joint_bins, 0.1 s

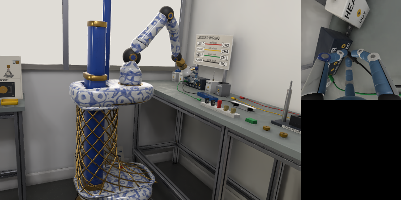R joints 13 31 27 124 50 -26 134, 597 56 908, 68 -4 -73, -73 5 -68, 13, tips 0 -19 147, 11 2 144, -13 0 144. Torso joints 525. Base. Camera -533 -1438 1190, 45 86 -23, 89 -44 7

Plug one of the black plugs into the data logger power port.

128 129 128 127 128 128 127 0 128 128 128 128 128 128 128 128 128 128 128 128 128
